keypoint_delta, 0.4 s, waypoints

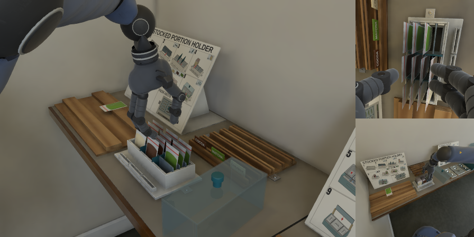R -46 391 783, 16 98 11, -82 20 -54, 51, tips 0 -38 177, 15 35 178, -15 36 179. Base. Camera 518, 0 44 90, 100 1 0

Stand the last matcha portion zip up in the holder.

R429507648508507506455500471t500485500i500516500m500515500 B500500500
